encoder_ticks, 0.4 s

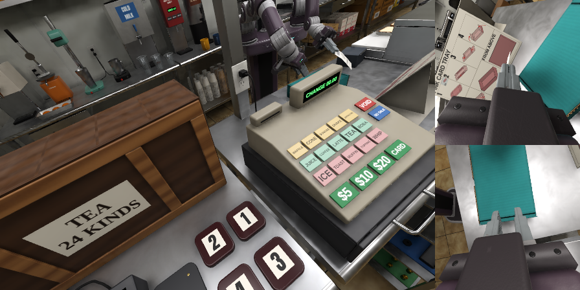R joints 8 61 0 58 -145 -77 59, 579 -134 167, -12 57 -81, 98 19 -2, 26. L joints -23 0 64 95 25 -48 -72, 528 68 193, 92 -4 -40, -37 -44 -82, 0. Torso joints 727. Base. Camera 1324 -667 579, -75 5 -66, 26 94 -22
2135,2746,2051,2704,393,1173,2717,26,1788,2052,2780,3133,2333,1499,1230,0,727,0,0,2048

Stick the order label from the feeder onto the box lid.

2135,2746,2051,2705,394,1173,2717,26,1819,2074,2811,3099,1909,1476,1359,0,727,0,0,2048
